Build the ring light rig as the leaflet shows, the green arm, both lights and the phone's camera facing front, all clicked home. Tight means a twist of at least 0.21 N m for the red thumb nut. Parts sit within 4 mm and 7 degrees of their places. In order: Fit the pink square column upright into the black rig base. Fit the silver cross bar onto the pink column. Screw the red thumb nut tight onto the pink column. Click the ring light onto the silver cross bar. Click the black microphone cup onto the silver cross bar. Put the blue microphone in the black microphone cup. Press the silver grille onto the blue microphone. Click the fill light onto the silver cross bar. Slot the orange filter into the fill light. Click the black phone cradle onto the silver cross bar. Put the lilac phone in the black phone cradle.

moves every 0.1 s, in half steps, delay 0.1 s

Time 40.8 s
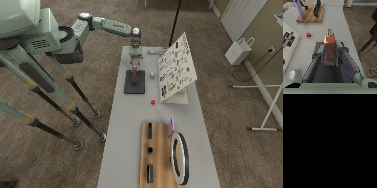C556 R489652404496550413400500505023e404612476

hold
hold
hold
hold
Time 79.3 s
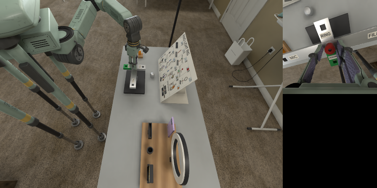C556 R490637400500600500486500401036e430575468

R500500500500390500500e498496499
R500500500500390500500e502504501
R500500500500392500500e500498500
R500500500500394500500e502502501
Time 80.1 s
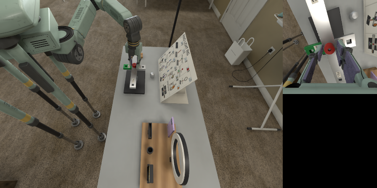C556 R489637400500600500597500477036e430576468

hold
R500500500500498500500
hold
R500500500
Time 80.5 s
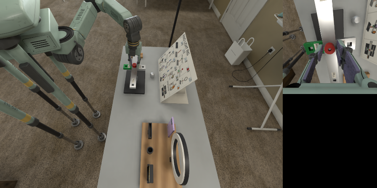C556 R489637400500600500599500483036e430577468

R500500500500502500464
hold
hold
hold
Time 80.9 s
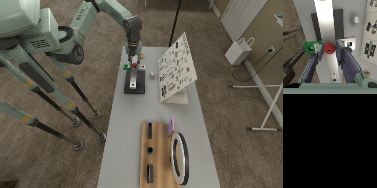C556 R489637400500600500599500483027e430577468

hold
hold
hold
hold
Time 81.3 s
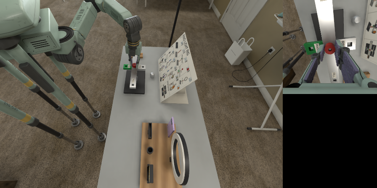C556 R489637400500600500599500483026e430577468

R501500498500502500500
R501500498500516500500
R501500498500536500500
R501500498500564500500
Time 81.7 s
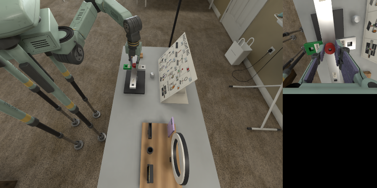C556 R489637400500600500598500478026e430578468

R500500500500588500500
R501500498500602500500e515548510
R501500498500610500500
R501500498500612500500
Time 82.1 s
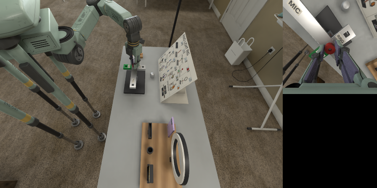C556 R489637400500600500559500419026e434587470

R501500498500610500500e504512502
R500500500500608500500e500502500
R500500500500608500500e504512500
R501502498500608500500e499502502
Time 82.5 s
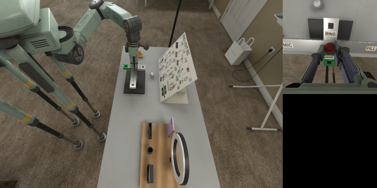C556 R489637400500600500490500400026e434590470

R501502498500610500500
R500502500500610500500e498496499
R500502500500610500500e497496501
R500502500500610500500e497496501
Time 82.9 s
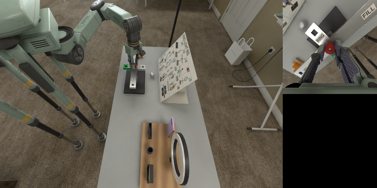C556 R489637400500600500414500449026e434590470

R500502500500608500500e500500500
R500502500500610500500e503504499
R500502500500610500500e497496501
R500502500500608500500
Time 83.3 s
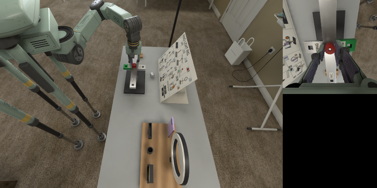C556 R489637400500600500404500529026e434590470

R500502500500610500500e498494499
R500502500500610500500e501496498
R500502500500606500500e500498500
R502502501500608500500e500498500
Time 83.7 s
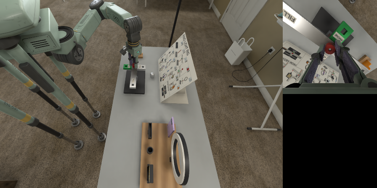C556 R489637400500600500458500591026e435590470

R502502501500608500500
R502502501500608500500e500500500
R502502501500600500500e498494499
R500502500500576500500
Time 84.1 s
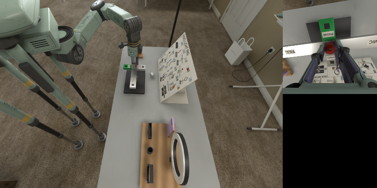C556 R489637400499600500536500593026e435590470

R502502501500550500510
R502502501500524500500
hold
hold
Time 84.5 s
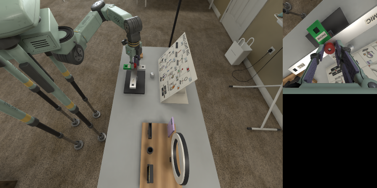C556 R490637400500600500563500577036e436593470

R498498499500496500500
R500500500500484500500
R500500500500466500500
R500500500500436500500
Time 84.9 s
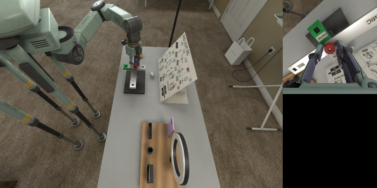C556 R490637400500600500556500583036e435591470

R500500500500408500500
R500500500500396500500e484456497
R500498500500392500500
R500498500500390500500
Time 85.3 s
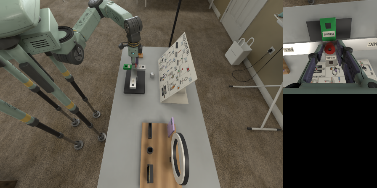C556 R489637400499600500502500600036e433585469

R500500500498392499500
R500500500498390499500
R500500500500392500500e495486497
R500500500500392500500e497498501
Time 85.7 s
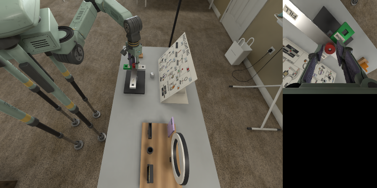C556 R489637400500600499427500568036e430576468

R500500500500390500500e502504501
R500500500500392500500e497498501
R501500498500392500500e500500500
R500500500500392500500e498498499
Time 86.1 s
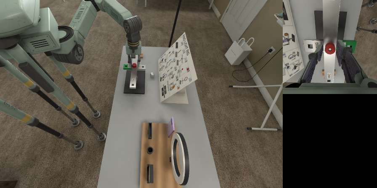C556 R490637400500600500402500481036e430575468

R500498500500390500500e500500500
R500500500500388500500e497496501
R500500500500390500500e502504501
R500500500500390500500e500498500
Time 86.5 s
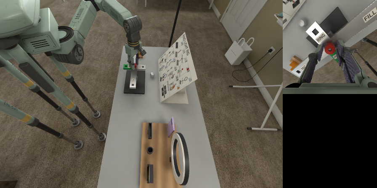C556 R490637400500600500440500420036e430575467

R500500500500392500500e500500500
R500500500500390500500e498496499
R500500500500390500500e503502499
R500500500500392500500e503510504
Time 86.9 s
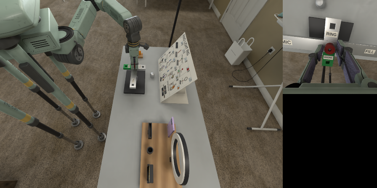C556 R490637400500600500529500404036e430575467

R500500500500392500500e502504501
R500500500500390500500e502502501
R500500500500390500500e500498500
R500500500500392500500
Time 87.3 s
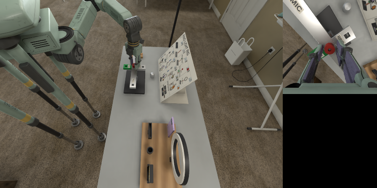C556 R490637400500600500585500447036e430576468

R500500500500400500500e491468491
R500500500500424500500e500498500
R500500500500450500500e505516504
R500500500500476500500
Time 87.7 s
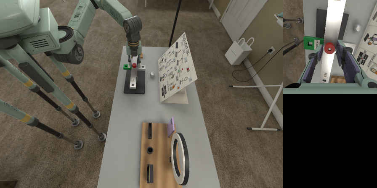C556 R489637400500600500598500520036e430574467

hold
hold
hold
R500500500500500500464
R500500500
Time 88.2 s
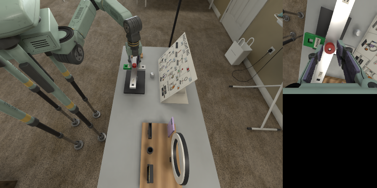C556 R489637400500600501597500526036e430574467

hold
hold
hold
hold
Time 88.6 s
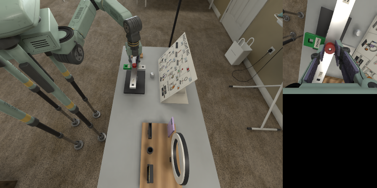C556 R489637400500600501596500526026e429574467

hold
hold
R502500501500502500500
R502500501500516500500
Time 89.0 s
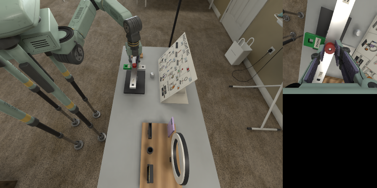C556 R489637400500600501597500526026e430574467

R500500500500536500500
R502500501500564500500
R502500501500590500500
R502502501500604500500e514550512
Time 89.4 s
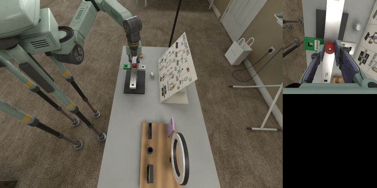C556 R489637400500600500599500490026e431579468

R502502501500608500500
R502502501500608500500
R502502501500610500500
R503502499500610500500
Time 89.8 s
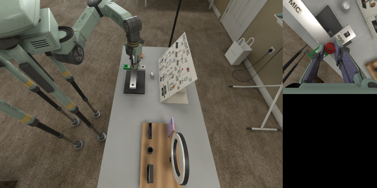C556 R489637400500600500561500421026e434588470

R503502499500610500500e504510502
R502502501500608500500
R503502499500610500500e497494501
R503502499500610500500
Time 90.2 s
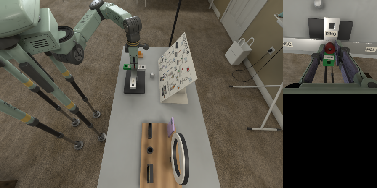C556 R489637400500600500482500402026e434590470

R501502498500608500500e500498500
R501502498500608500500e497494501
R501502498500608500500e502504501
R501502498500610500500e500496500
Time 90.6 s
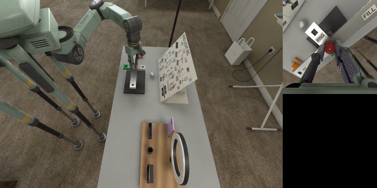C556 R489637400500600500421500438026e434590470

R501502498500610500500
R501502498500610500500e502504501
R501502498500608500500e500498500
R500502500500608500500e499502502
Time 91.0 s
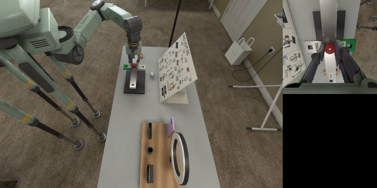C556 R489637400499600500402499517026e435591470

R500502500500610500500e497496501
R500502500500608500500e502506501
R500502500500610500500e497494501
R500502500500610500500e501496498
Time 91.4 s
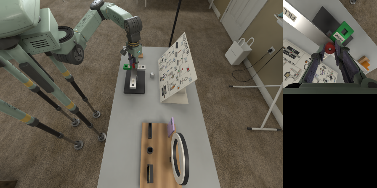C556 R489637400500600500445500583026e435591470

R500502500500602500500e497496501
R500502500500576500500e496486498
R500502500500552500500
R502502501500528500500
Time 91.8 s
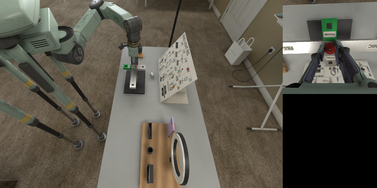C556 R489637400499600500512500599026e434589470

hold
hold
R502502501501516498500
R502502501501532498500
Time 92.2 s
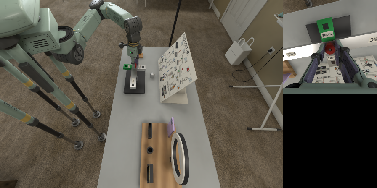C556 R489637400499600500525500597026e434590470

R500502500500536500500
R500500500500536500500
R502500501500524500500
hold
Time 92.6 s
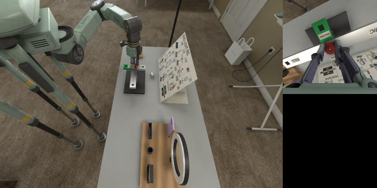C556 R489638400500600500547500588026e435592470

hold
R500500500500502500517
hold
hold
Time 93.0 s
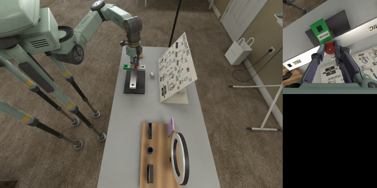C556 R489638400500600500549500587027e435592470

R500500500
hold
hold
R500498500
R500484500
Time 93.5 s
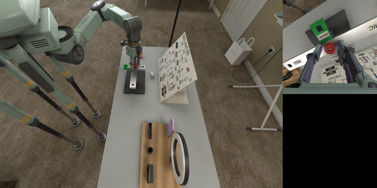C556 R489638400500600500549500587043e435592470

R502468496500498500500
R509456478498490504500
R517454452496480509500
R530462421493468514500e572452453
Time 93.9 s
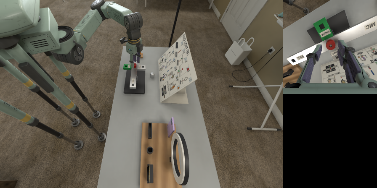C556 R491630396498600499544502590043e441586467

R539472394490456520500e588454438
R543474381488450521500e590464430
R545474377488448521500e585472426
R545476382488450521500e574480427
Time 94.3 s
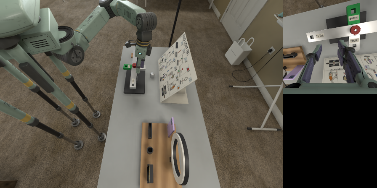C556 R499623373485598489511513598043e461577452

R545474377486448520500
R545474377486448520500
R546474378486450520500
R547476381488450521500e544490428
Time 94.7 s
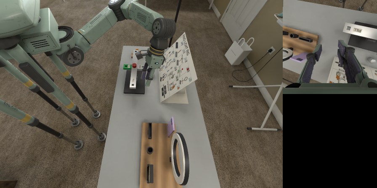C556 R508618349477594474475520595043e472575439

R545476382488448521500
R546474378486448520500
R548474379487448518500
R548474379487448518500
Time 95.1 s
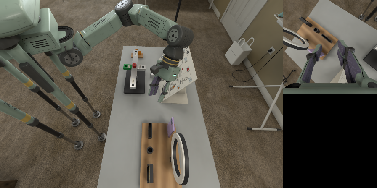C556 R519612322476587457438520576043e482574422

R546476382486448520500
R548474379486448520500e517492424
R549476377488448521500
R546476382489448519500
